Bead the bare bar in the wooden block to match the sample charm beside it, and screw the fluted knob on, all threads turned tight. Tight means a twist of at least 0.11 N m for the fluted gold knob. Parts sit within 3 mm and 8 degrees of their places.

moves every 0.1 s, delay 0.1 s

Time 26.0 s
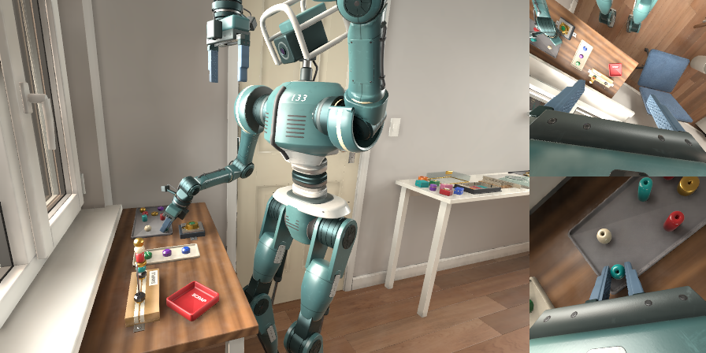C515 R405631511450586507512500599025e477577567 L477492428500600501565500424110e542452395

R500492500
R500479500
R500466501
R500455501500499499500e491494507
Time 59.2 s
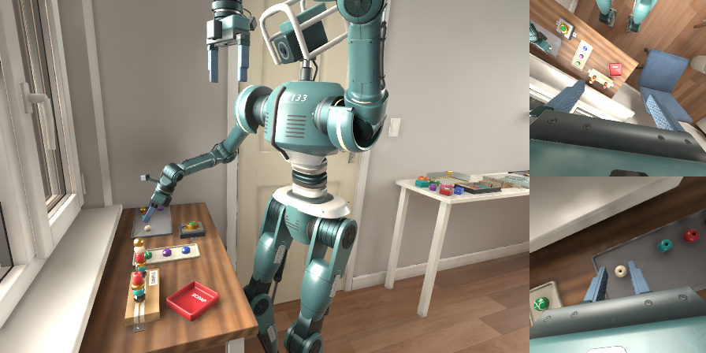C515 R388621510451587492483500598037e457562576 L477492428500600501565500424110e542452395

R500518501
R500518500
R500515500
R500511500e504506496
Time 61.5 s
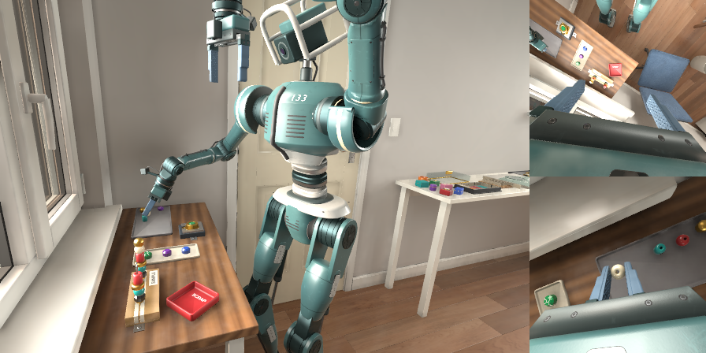C515 R388612509451587491482500598025e455559577 L477492428500600501565500424110e542452396

R513469462e482510476
R516481453e483520464
R518489447e485525455
R518493446e488524451
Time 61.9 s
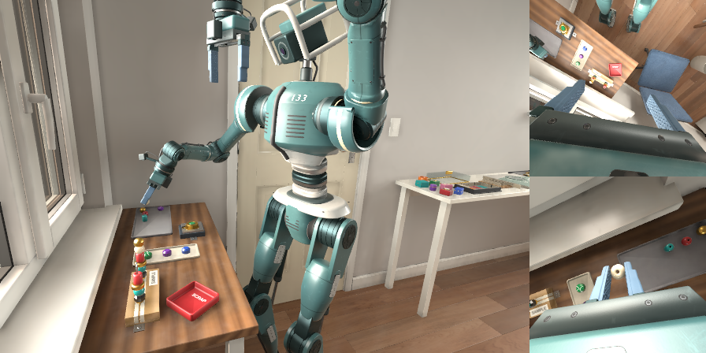C515 R394597495451587491482499598025e448562568 L477492428500600501565500424110e542452396

R518495446499499500500e491521449
R518495447e493517449
R519495446e495513447
R519494447500499500500e497509446
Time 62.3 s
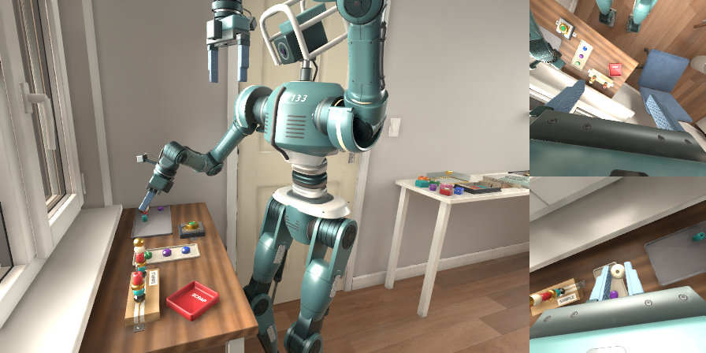C515 R401595475451587491481500598025e444571547 L477492428500600501565500424110e542452396

R519494447e499506446
R519494446e500503446
R519494446499499500500e503499447
R519495447
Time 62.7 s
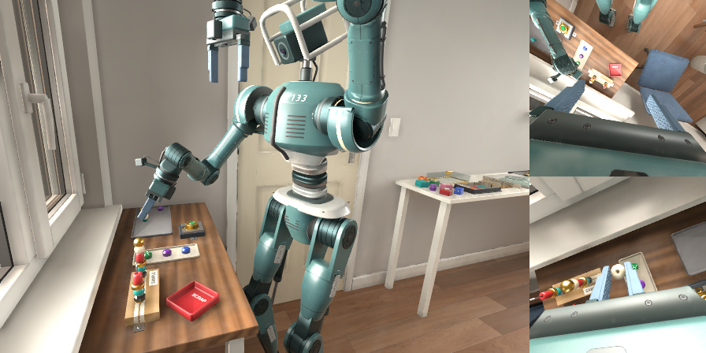C515 R411592450451586491480500598025e444574523 L477492428500600501565500424110e542452396

R519495448500499499500
R518495446500499500500
R517497446
R515502448499499500500
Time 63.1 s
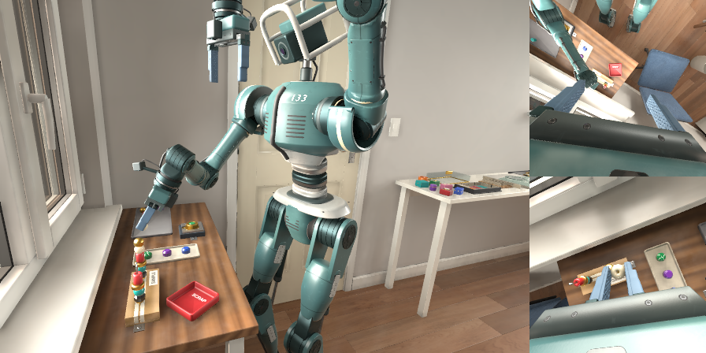C515 R418590430451587490480500598025e447571501 L477492428500600501565500424110e542452396

R512508450
R508513457
R505514468
R502511480
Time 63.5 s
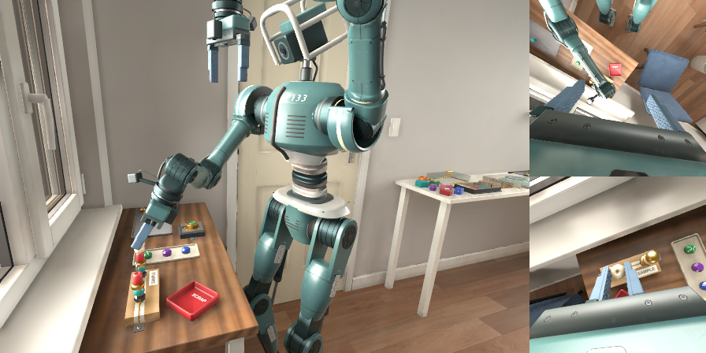C515 R425593407451587490479500598025e453564484 L477492428500600501565500424110e542452396

R500506490
R500503496
hold
hold
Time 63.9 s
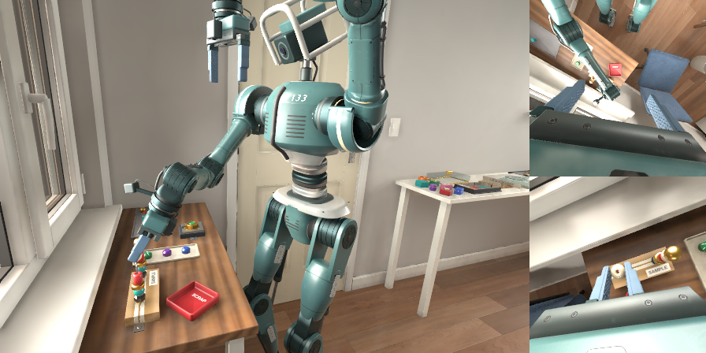C515 R426596401451587489479500598025e455562480 L477492428500600501565500424110e542452396

hold
R500501501
R500502501
R500503500
R500505500
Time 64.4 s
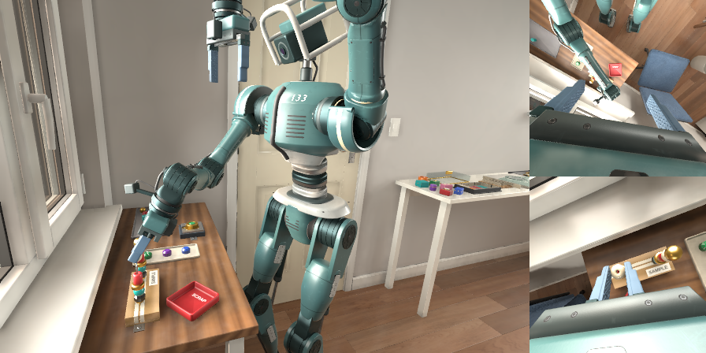C515 R426596401451587489479500598025e455562480 L477492428500600501565500424110e542452396

R500506500
R500506500
R500504500
hold
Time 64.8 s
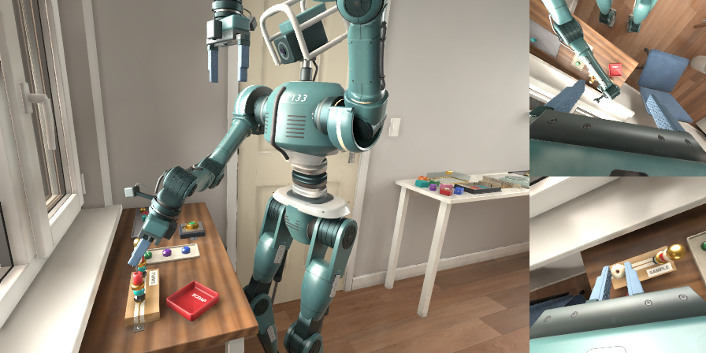C515 R426598401451587489479500598025e455563480 L477492428500600501565500424110e542452396

hold
R500507500
R500513500
R500514500
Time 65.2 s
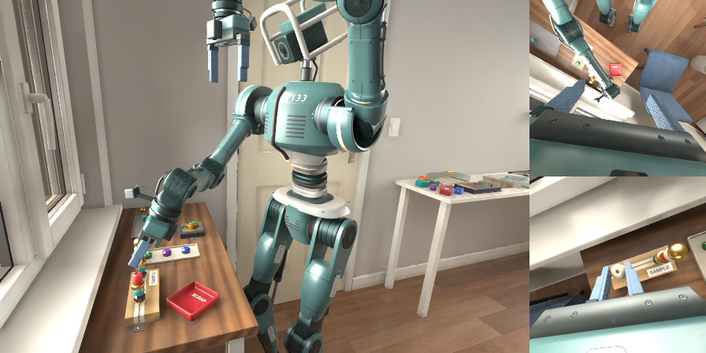C515 R426600401451587489479500598025e455563481 L477492428500600501565500424110e542452396

R500510500
R500507500
R500503500500500500511
hold
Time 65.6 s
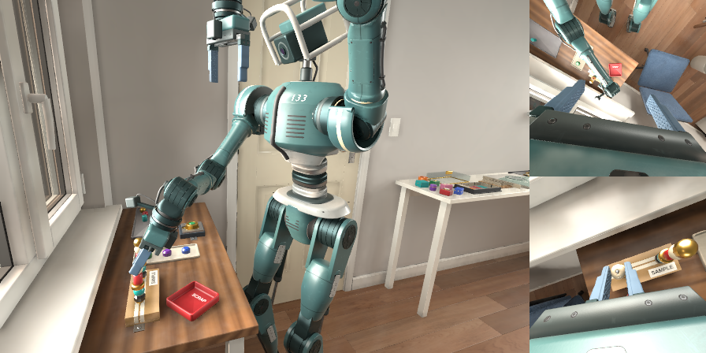C515 R426605401451587489479500598025e456564481 L477492428500600501565500424110e542452396

hold
hold
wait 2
R510491502
R520481504500500500503
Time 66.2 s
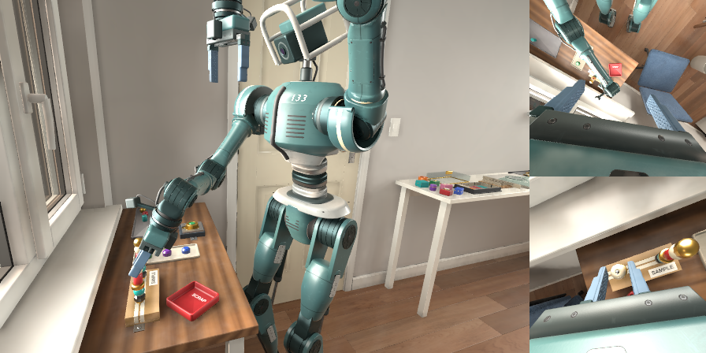C515 R426605401451587489479500598036e456564481 L477492428500600501565500424110e542452396

R528472508e508507502
R528469514
R514478528
R497490542499502499500
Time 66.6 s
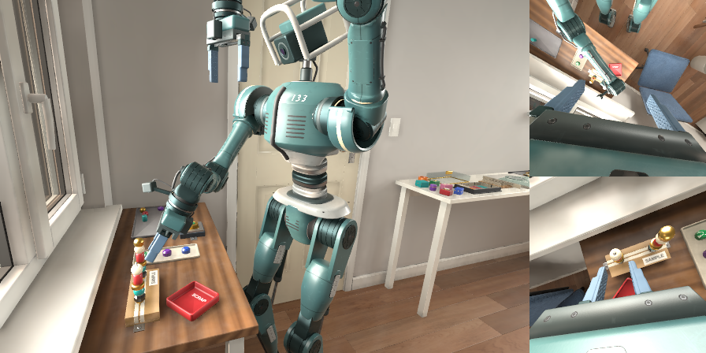C515 R436594405451586489479501598039e459567482 L477492428500600501565500424110e542452396

R484501550496509498500
R478507551492516496500
R475509550490521495500
R475509549489523494500
